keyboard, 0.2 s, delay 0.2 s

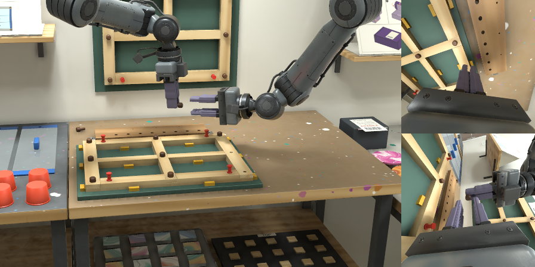R -6 483 1601, -94 9 32, -9 -100 3, 26. L -69 483 1621, 8 100 -2, 30 0 95, 7. Base. Camera 608, 1 33 94, 100 -2 0

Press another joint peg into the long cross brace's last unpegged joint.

L> x6
